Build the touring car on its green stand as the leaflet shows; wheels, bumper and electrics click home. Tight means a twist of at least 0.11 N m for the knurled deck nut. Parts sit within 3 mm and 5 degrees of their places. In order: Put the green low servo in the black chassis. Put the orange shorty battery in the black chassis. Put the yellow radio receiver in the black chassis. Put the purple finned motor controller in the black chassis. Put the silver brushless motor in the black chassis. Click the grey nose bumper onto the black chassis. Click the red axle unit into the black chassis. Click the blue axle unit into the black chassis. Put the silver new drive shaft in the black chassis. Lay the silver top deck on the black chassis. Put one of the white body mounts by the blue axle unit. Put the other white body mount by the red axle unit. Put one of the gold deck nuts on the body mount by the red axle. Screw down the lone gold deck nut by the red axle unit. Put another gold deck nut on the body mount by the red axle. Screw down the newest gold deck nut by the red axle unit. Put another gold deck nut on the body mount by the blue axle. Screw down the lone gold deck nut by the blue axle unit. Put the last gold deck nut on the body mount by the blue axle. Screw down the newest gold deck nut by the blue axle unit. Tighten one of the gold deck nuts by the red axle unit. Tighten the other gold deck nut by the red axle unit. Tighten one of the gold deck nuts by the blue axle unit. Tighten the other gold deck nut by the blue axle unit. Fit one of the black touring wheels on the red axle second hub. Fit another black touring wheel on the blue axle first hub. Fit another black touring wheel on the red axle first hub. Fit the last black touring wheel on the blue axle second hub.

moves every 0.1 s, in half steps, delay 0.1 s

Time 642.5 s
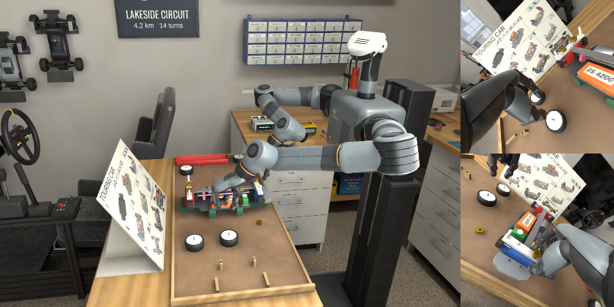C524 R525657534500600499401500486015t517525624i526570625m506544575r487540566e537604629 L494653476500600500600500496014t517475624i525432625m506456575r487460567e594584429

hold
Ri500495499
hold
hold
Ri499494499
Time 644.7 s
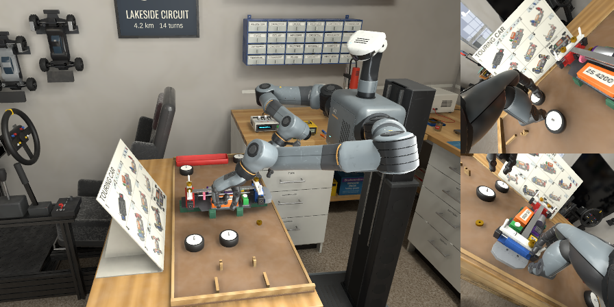C524 R530657539499600499401499487011t517525624i525561623m506544575r487540566e538603633 L494653477500600500600500496014t517475624i525432625m506456575r487460567e594584429

R507502487i501506501e495500487
R503502486i501507502e495504485
R501502486i501508502e495502485
R496502487i501509502e496502489
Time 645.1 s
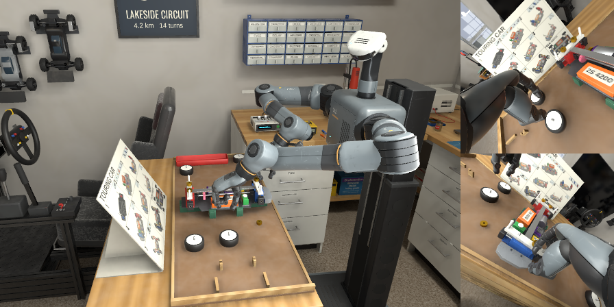C524 R532657537499600499401499487011t517525624i525562624m506544575r487540566e537604630 L495653477500600500600500496014t517475624i525432625m506456575r487460567e594584429

R494502489i501509501
R492502488i501509501
R490502490i501509501
R489502494
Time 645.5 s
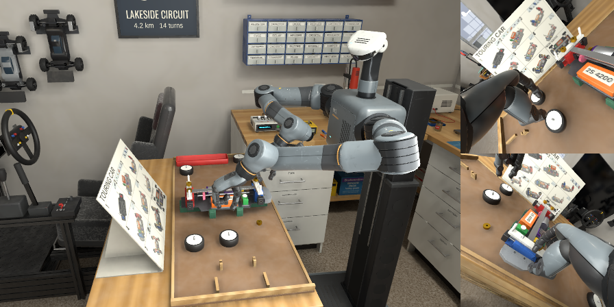C524 R531657534500600499401499486013t517525624i525565624m506544575r487540566e536604628 L495653476500600500600500496014t517475624i525432625m506456575r487460567e594584429

R487502495i501508501
R486502497
R488500500
R489500502i500499500
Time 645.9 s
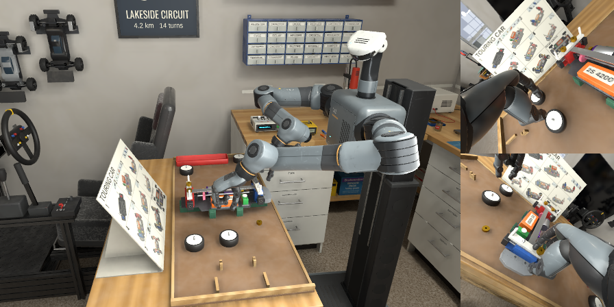C524 R529657532500600499401500486017t517525624i526574625m506544575r487540566e536604627 L494653476500600500600500496014t517475624i525432625m506456575r487460567e594584429

R491500504i500495500
R491500506i499494500
R491500506
R492500509i500496499
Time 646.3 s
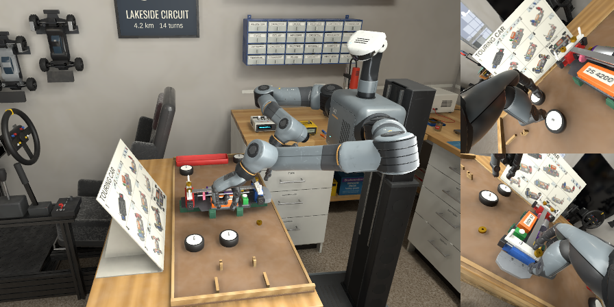C524 R527657533500600499401500486016t517525624i526571626m506544575r487540566e536604628 L494653476500600500600500496014t517475624i525432625m506456575r487460567e594584429

R493500513
R495500513i500497499
R499500514i500496499
R503500515
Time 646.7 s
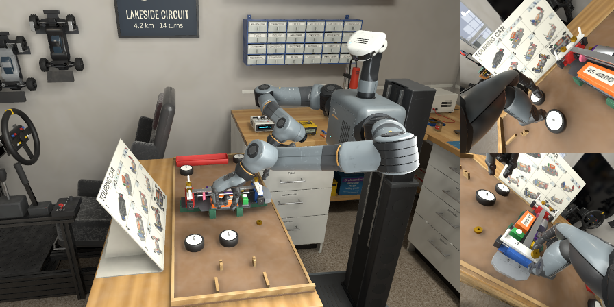C524 R525657535500600499401499486015t517525624i526570625m506544575r487540566e537604630 L494653476500600500600500496014t517475624i525432625m506456575r487460567e594584429

R505500513
R508500512i499494499
R510500510
R512500511i499493499
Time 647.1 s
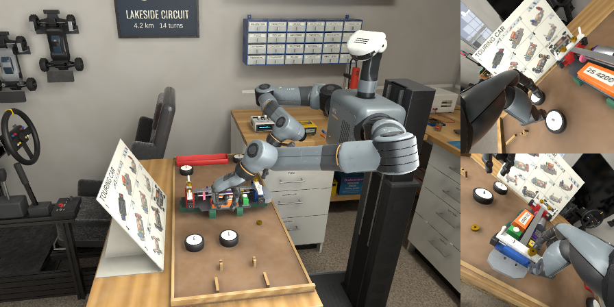C524 R525657537499600499401499487016t517525624i526571625m506544575r487540566e538604633 L494653476500600500600500496014t517475624i525432625m506456575r487460567e594584429

R515500507
R515500505i499492498
R518500502i499491498
R519500498
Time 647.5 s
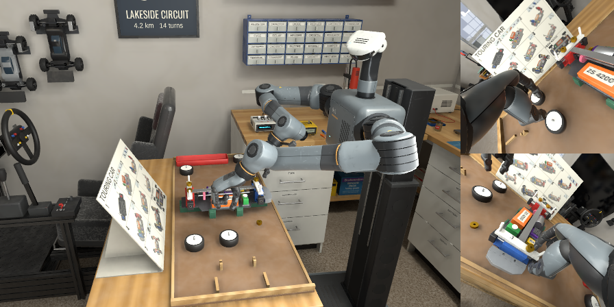C524 R527657539499600499401499487015t517525624i526569625m506544575r487540566e539604634 L494653477501600500600499496014t517475624i525432625m506456575r487460567e594584429

R517500495
R515500495
R514500493i500499500e496496489
R512500490i500501500
